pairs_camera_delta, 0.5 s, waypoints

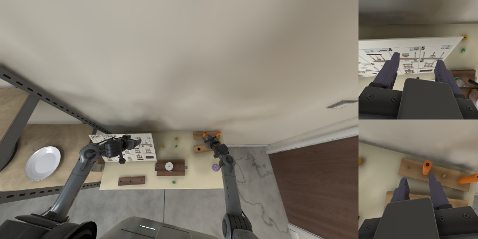R 210 142 924, -20 -22 96, 91 -41 10, 40. L -289 131 756, 8 -1 100, 98 17 -8, 69. Base. Head 11 66. Camera 1038, 0 -41 -91

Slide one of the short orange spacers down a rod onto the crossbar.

R: position x=+18 y=-8 z=+25 rotation rx=+1.9 ry=-2.8 rz=+7.5 | L: position x=+0 y=+0 z=+0 | base forward=+0 left=+0 turn_left=+0.0 | head pan=-0.1 tilt=+0.0
